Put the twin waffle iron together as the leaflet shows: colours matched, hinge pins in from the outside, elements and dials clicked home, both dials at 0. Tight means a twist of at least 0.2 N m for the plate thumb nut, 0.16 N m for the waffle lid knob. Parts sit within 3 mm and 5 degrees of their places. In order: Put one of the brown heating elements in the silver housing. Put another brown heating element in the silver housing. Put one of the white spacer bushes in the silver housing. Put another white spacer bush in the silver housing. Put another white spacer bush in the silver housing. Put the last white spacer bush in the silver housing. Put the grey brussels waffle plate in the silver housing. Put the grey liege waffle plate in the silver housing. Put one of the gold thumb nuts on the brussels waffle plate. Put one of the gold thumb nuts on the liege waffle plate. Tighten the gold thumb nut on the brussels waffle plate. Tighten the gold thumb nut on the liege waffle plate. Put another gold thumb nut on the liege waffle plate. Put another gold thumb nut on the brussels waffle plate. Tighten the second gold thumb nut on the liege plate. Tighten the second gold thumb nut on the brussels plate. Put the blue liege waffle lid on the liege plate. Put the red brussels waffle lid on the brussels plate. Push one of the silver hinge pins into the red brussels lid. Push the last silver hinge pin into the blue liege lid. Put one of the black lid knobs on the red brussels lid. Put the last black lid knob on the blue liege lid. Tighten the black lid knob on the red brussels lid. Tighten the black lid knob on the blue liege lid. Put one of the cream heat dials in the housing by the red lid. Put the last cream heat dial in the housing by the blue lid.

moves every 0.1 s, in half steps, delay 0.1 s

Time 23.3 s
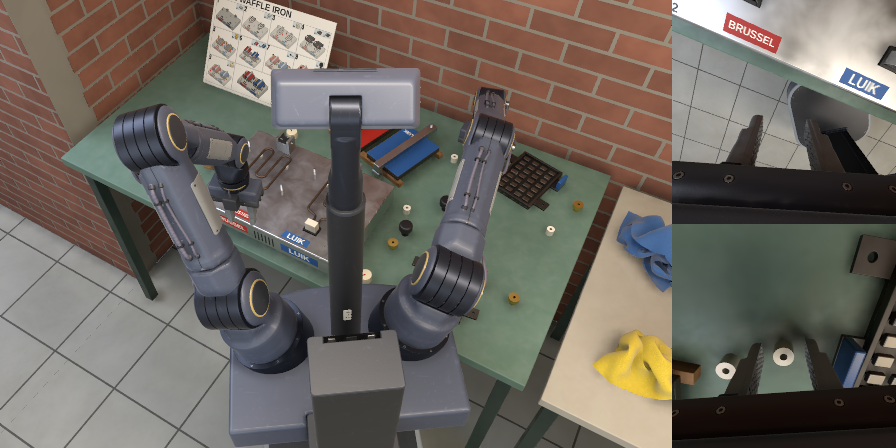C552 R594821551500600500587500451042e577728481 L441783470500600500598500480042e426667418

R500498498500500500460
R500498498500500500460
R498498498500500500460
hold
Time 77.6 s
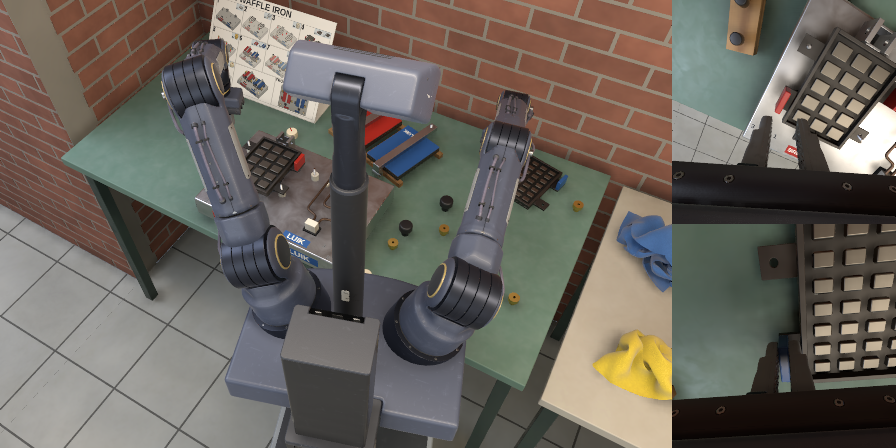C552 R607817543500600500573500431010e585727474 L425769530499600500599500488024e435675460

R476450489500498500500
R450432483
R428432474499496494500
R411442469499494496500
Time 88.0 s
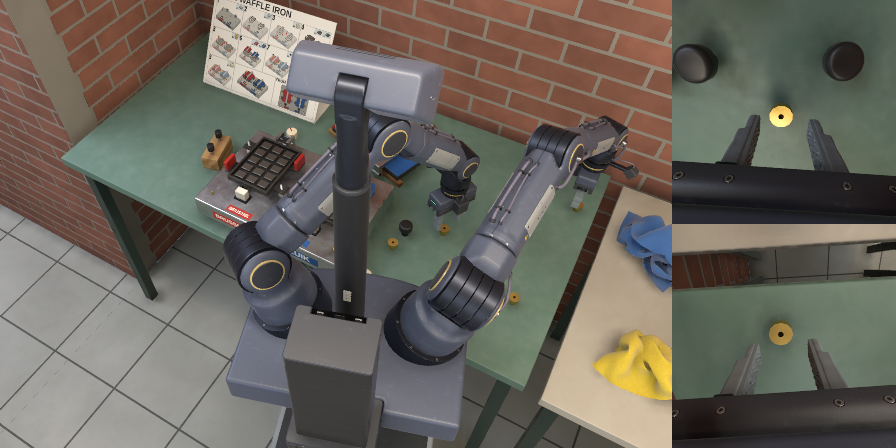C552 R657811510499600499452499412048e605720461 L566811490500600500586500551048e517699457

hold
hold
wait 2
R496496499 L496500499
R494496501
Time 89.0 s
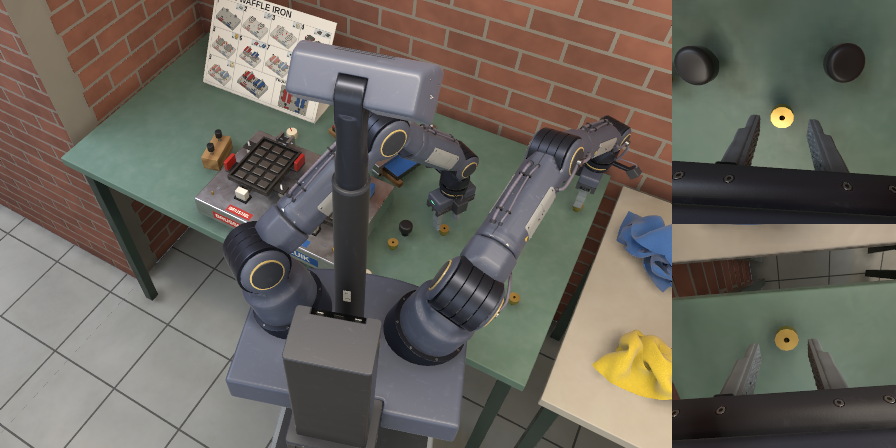C552 R657811511500600500452500413048e605720462 L566811490500600500586500551048e517699458

R498500498 L497502497
R499512496502502500500 L497514497
R497526493 L497528495
R497530493 L497532497
R498524498 L498526500
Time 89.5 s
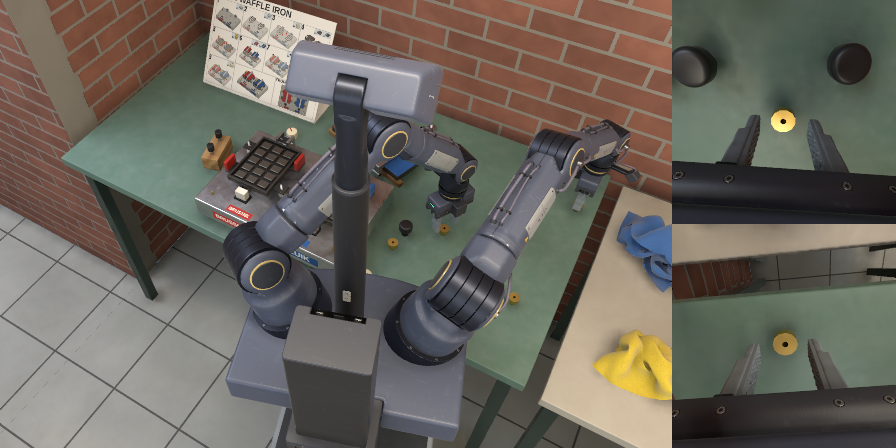C552 R657815510500600500451500413048e606722462 L566815489500600500586500551048e518702458

R498512500 L496514499
L498504498
hold
R497498497500500500460 L498498498500500500460
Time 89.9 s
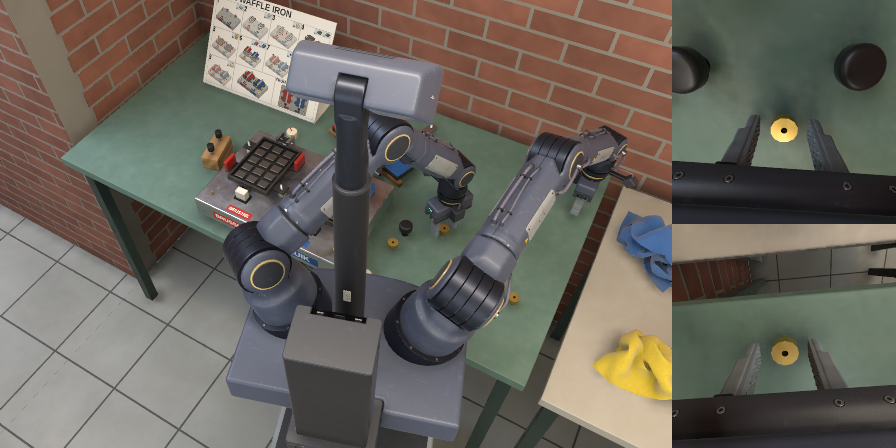C552 R657818510500600500451500413048e606723462 L566818489500600500586500551048e519703459

R497498497500500500460 L498498500500500500460
R498498498500500500460 L498498500500500500460
hold
R498496498500500500465 L498498498500500500466
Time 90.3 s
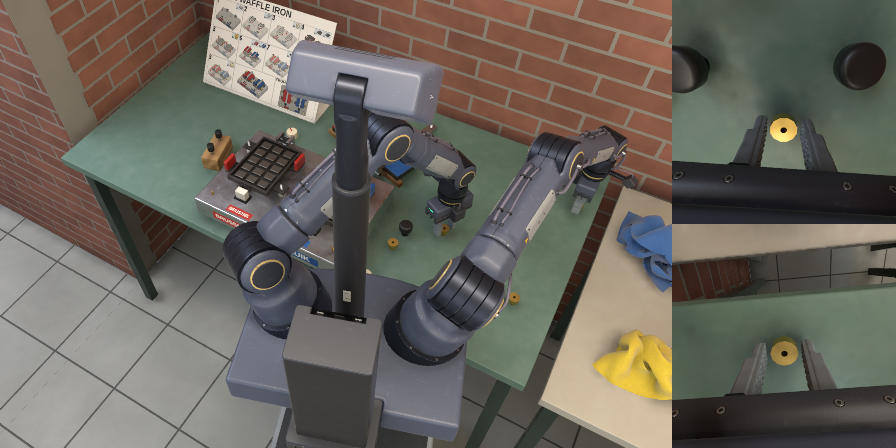C552 R657818510499600500451500413026e606723462 L566818490500600500586500551026e519703459

hold
hold
hold
L496498499
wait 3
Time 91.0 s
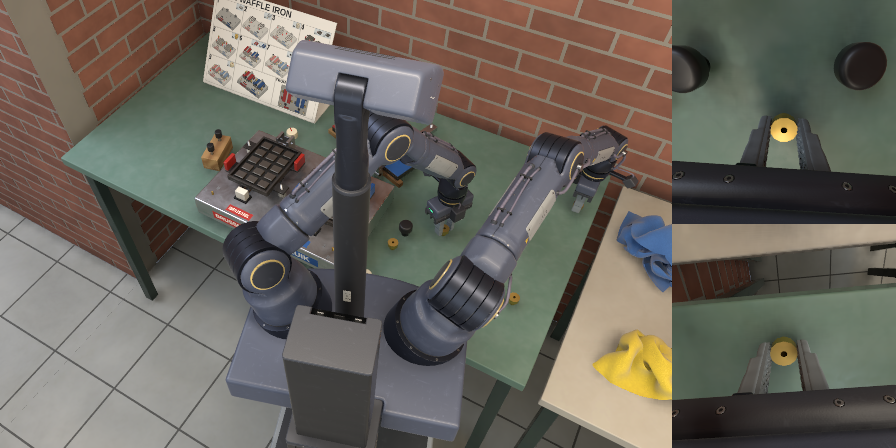C552 R657818510499600500451500413026e606723462 L565818490500600500586500551025e519703459

R488472499500492498500 L498470498
R473448500500478498500 L498438498
R442440502500452500500 L496406499500498500500
R416450502500428500500 L489390502500494500500
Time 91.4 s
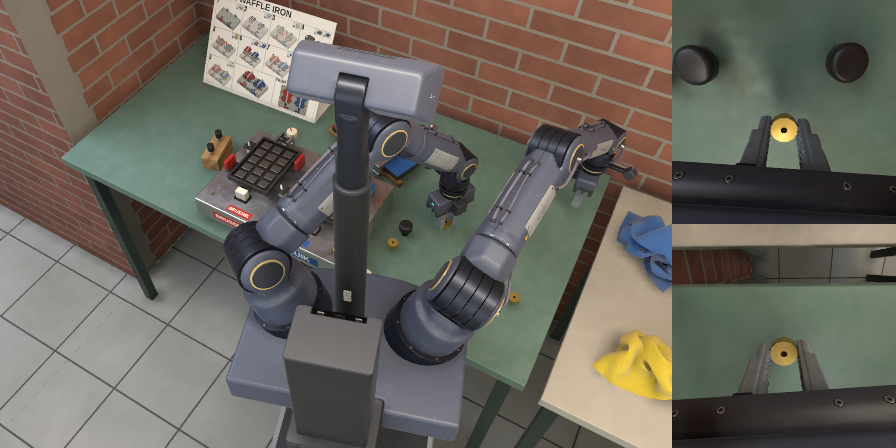C552 R651810510500600501468501405026e602713461 L565806490500600500586500551025e515696457

R405460504500416500500 L466390513500482500500
R399470505498410500500 L437402525500468500500
R399478505498410500500 L412430537500454500500
R401480505500412500500 L397454541500444500500
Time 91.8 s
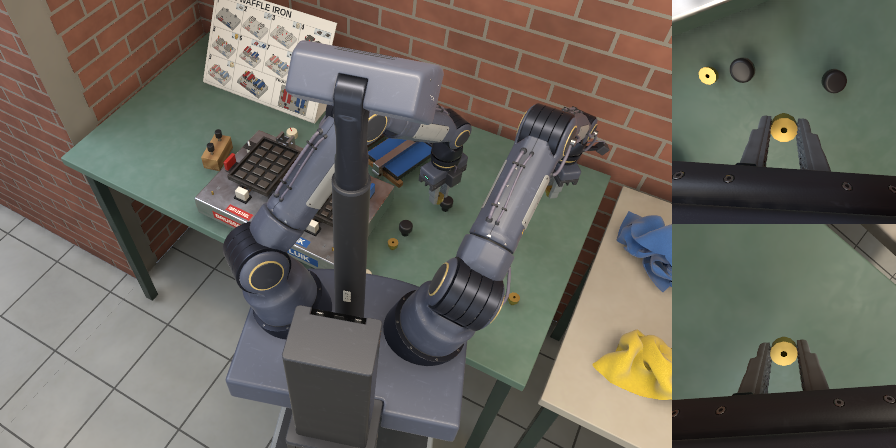C552 R630804512500600500533500405026e594699458 L554786495500600500572500569025e503683453

R403480504500412500500 L390472546500440500500
R401480505500412500500 L388480548500438500500
R401480505500412500500 L386484547500438500500
R401480505500412500500 L385486549500438500500
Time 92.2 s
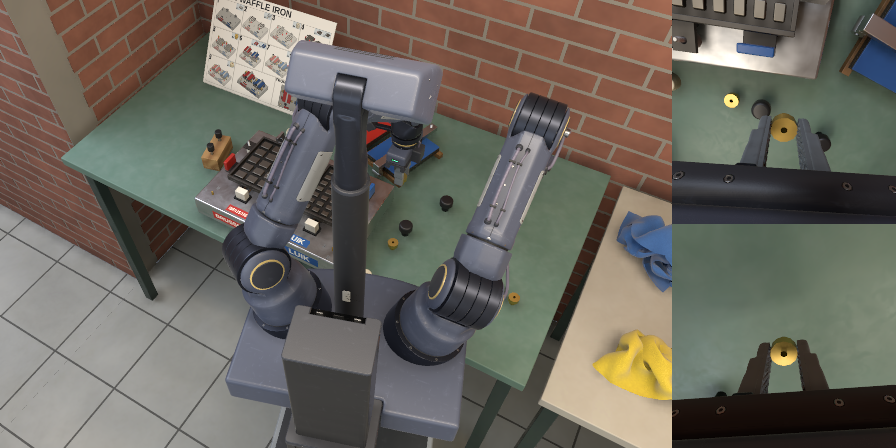C552 R609800513500600500584500445026e588692455 L530781505501600500534500594025e492676454

R401480505500410500500 L383488549500436500500
R401482505500410500500 L383488549500436502500
R401482503500412500500 L388486548500438502500
R401482505500412500500 L388486548500438500500
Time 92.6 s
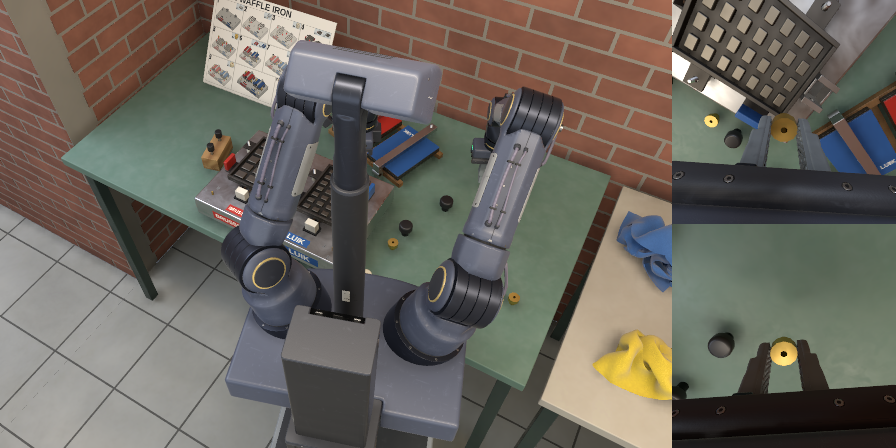C552 R588796514500600501600500510026e584687453 L505779516500600500487500599025e484674456

R403480506500414500500 L388488548500438500500
R403482504500414500500 L388488548500440500500
R403482504500412500500 L388486548502438500500
R401482503500412500500 L385486549502436500500
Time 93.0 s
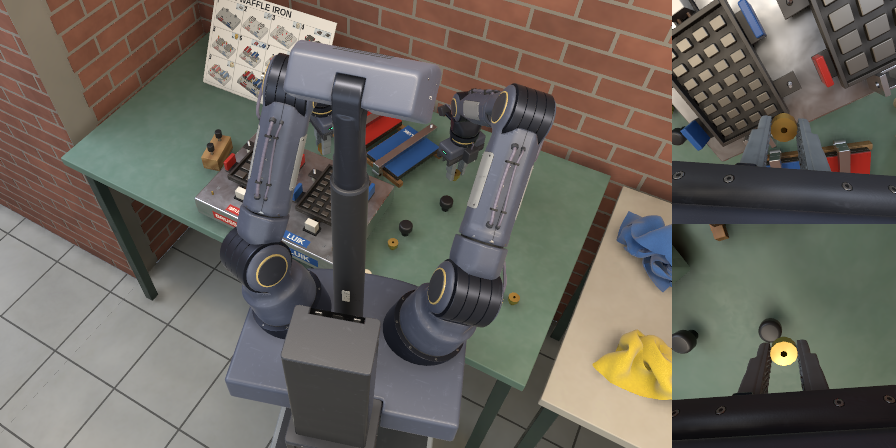C552 R567793516500600500573500569026e579686454 L481777526501600500444500583025e477674460

R401480505500412500500 L386488547500438500500
R401482505500410500500 L386488547500438502500
R403482506500412500500 L388490548500438502500
R403482504500412500500 L388494548502438500500
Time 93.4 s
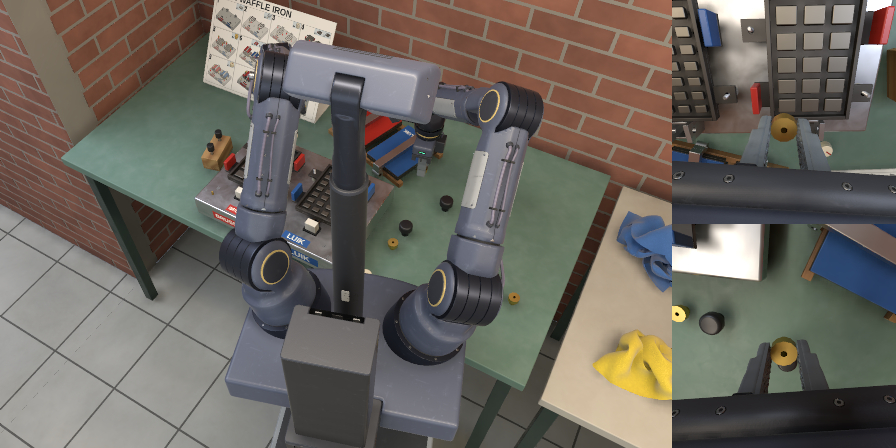C552 R546789517500600500515500599026e574688457 L457774537500600499412500548025e471679469

R403482504500410500500 L390510546502440500500
R401482505502410500500 L399524542502444500500
R403482506502412500500 L431540528500460500500
R401482503500410500500 L462544514500478500500
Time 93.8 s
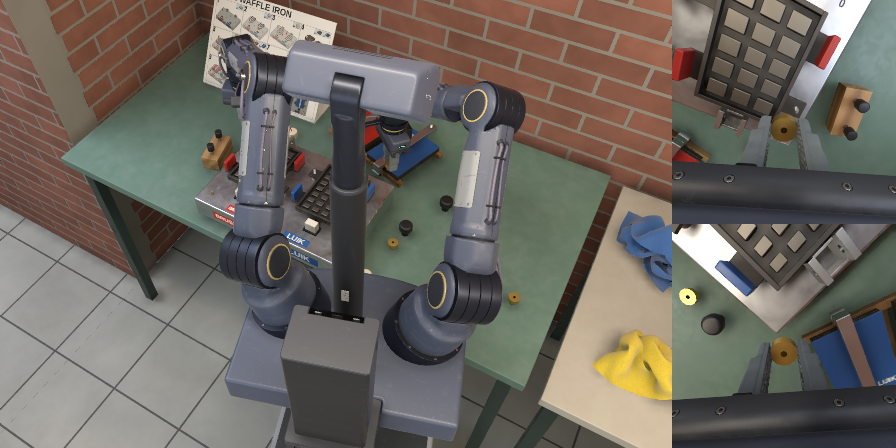C552 R525785518500600500450500587026e567692462 L436779546501600499401501511025e465688480

R405482502500412500500 L489528504
R405482504502412502500
R405482504502412502500
R405484504500412500500
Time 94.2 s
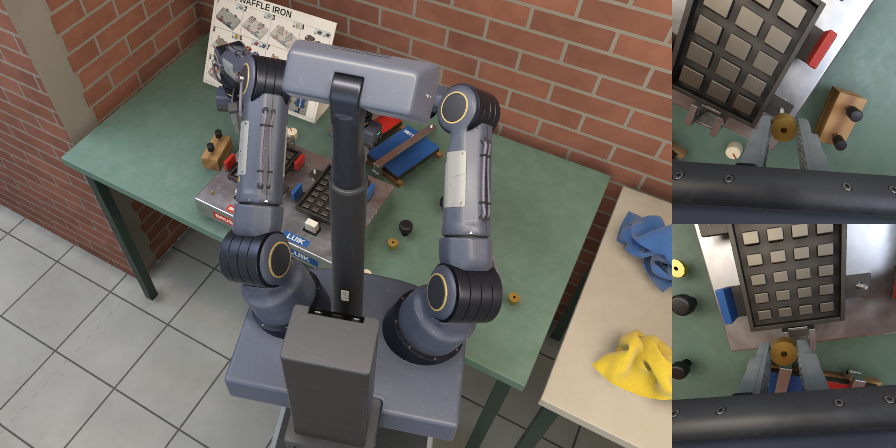C552 R504782520500600500407500538026e557698467 L434783546500600500400501508025e464691482

R405488504500412500500
R407494503502416500500
R428506503502432500500
R453516500502454500500
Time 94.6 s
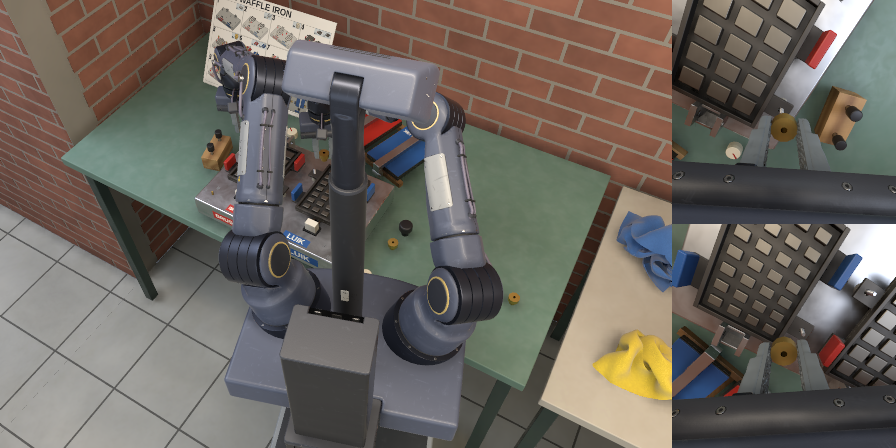C552 R484781521500600500402500479026e543706471 L434783546500600500400501508025e464691482

R478512499500476502500
hold
hold
hold
